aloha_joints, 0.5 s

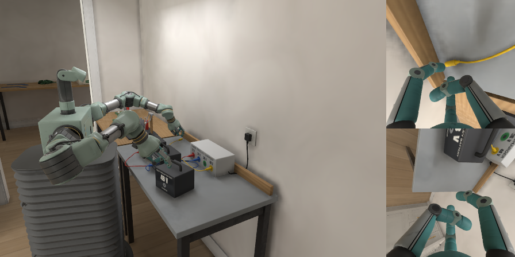R joints 135 76 -113 132 -120 88 -158, 445 -332 215, 56 10 -82, 81 13 57, 31, tips 0 28 102, 18 11 147, -18 11 146. L joints 103 53 -119 80 -127 72 -127, 630 484 42, 38 29 -88, -69 -54 -48, 31, tips 0 -28 102, 18 -10 147, -19 -10 147. Torso joints 260. Base. Camera 355 -1284 685, 20 93 -31, 98 -21 1
[1.800, 0.923, -2.083, 1.392, -2.221, 1.255, -2.221, 0.22, 0.000, -0.028, 0.102, 0.018, -0.010, 0.147, -0.019, -0.010, 0.147, 2.351, 1.327, -1.968, 2.305, -2.090, 1.539, -2.760, 0.22, 0.000, 0.028, 0.102, 0.018, 0.011, 0.147, -0.018, 0.011, 0.146, 0.260, 0.000, 0.000, 0.000]

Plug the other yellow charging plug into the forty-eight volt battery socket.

[1.731, 0.911, -2.075, 1.372, -2.240, 1.200, -2.172, 0.22, 0.000, -0.029, 0.103, 0.019, -0.010, 0.146, -0.019, -0.010, 0.146, 2.351, 1.327, -1.968, 2.305, -2.090, 1.539, -2.760, 0.22, 0.000, 0.028, 0.103, 0.018, 0.011, 0.146, -0.019, 0.011, 0.146, 0.260, 0.000, 0.000, 0.000]
